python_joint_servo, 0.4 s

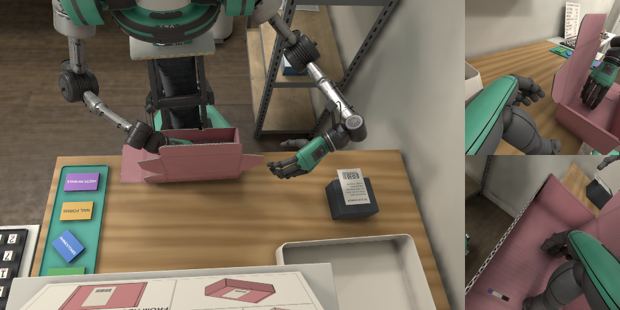R joints 25 21 -36 107 54 -80 -42, 397 2 796, 1 1 -100, 8 100 1, 84, tips 15 -3 124, 22 96 126, 4 96 125, -13 96 122, -27 96 107. L joints 29 42 -2 79 101 -92 -22, 476 277 922, -37 -62 -69, -79 61 -12, 73, tips 15 -3 124, 21 -90 125, 4 -91 125, -13 -91 122, -27 -93 108. Torso joints 251. Base. Camera 818 50 1696, -42 11 -90, 15 99 5
right.servo_j([0.437, 0.361, -0.634, 1.866, 0.938, -1.388, -0.730])
right.gripper.move(0.084)
right.move_thumb(0.015, -0.003, 0.124)
right.move_index(0.022, 0.096, 0.126)
right.move_middle(0.004, 0.096, 0.125)
right.move_ring(-0.013, 0.096, 0.122)
right.move_little(-0.027, 0.096, 0.107)
left.servo_j([0.510, 0.729, -0.027, 1.379, 1.765, -1.601, -0.377])
left.gripper.move(0.073)
left.move_thumb(0.015, -0.003, 0.124)
left.move_index(0.021, -0.090, 0.125)
left.move_middle(0.004, -0.091, 0.125)
left.move_ring(-0.013, -0.091, 0.122)
left.move_little(-0.027, -0.093, 0.108)
torso.move(0.251)
base.move(0.000, 0.000, 0.000)

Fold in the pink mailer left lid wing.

right.servo_j([0.436, 0.357, -0.643, 1.839, 0.927, -1.382, -0.735])
right.move_thumb(0.016, 0.000, 0.124)
right.move_middle(0.001, 0.102, 0.126)
right.move_little(-0.027, 0.096, 0.106)
left.servo_j([0.570, 0.614, -0.022, 1.244, 1.755, -1.416, -0.118])
left.move_ring(-0.012, -0.091, 0.122)
